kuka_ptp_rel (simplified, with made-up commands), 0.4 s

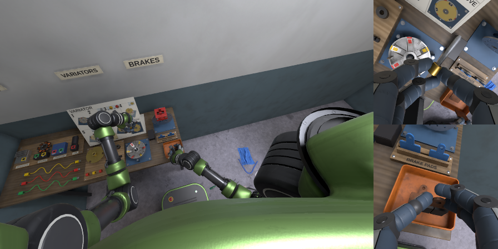R joints -36 -23 108 21 -42 78, 412 -20 110, 74 0 -67, 25 -93 28, 7, tips 0 -12 145, 12 7 144, -12 16 147. L joints 7 8 109 38 -91 119, 553 206 241, 14 0 -99, 47 -88 7, 0, tips 0 9 145, 12 -12 148, -12 -1 144. Torso joints 813. Base. Camera 97 -17 952, 48 -13 -87, -26 -97 0

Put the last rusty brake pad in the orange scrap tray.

R: PTP_REL {A1 0.27, A2 0.65, A3 -3.64, A4 1.52, A5 2.68, A6 -2.05}
R: GRIP(0.0)
